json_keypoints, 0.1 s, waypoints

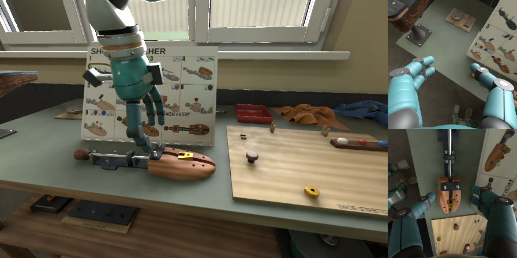R 484 44 103, 18 -9 -98, 97 -15 19, 66, tips 0 -42 145, 12 40 147, -12 41 147. L 507 349 259, 60 16 -79, 26 -97 0, 69, tips 0 44 145, 12 -43 147, -12 -43 147. Base. Head -7 28. Camera 197 -11 253, 88 -11 -46, -12 -99 0
{"right": {"points": [462.4, 54.8, 220.8, 442.8, 50.1, 95.0, 525.8, 37.3, 111.6], "thumb": [0.0, -41.9, 145.4], "index": [11.5, 40.3, 146.8], "middle": [-11.5, 41.3, 146.8]}, "left": {"points": [434.7, 330.1, 353.4, 518.1, 305.8, 259.2, 495.1, 392.2, 259.1], "thumb": [0.0, 43.9, 145.5], "index": [11.5, -42.6, 146.7], "middle": [-11.5, -42.5, 146.6]}, "base": [0.0, 0.0, 0.000], "head": [-0.121, 0.480]}

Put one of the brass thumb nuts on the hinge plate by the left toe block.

{"right": {"points": [462.1, 39.0, 234.3, 450.2, 33.1, 110.1, 517.5, 22.7, 123.5], "thumb": [0.0, -31.9, 145.4], "index": [11.5, 30.3, 146.8], "middle": [-11.5, 31.3, 146.8]}, "left": {"points": [434.8, 329.8, 353.3, 518.1, 305.4, 259.2, 495.1, 392.1, 259.0], "index": [11.5, -42.7, 146.7], "middle": [-11.5, -42.9, 146.7]}, "base": [0.2, 0.2, 0.000], "head": [-0.107, 0.480]}
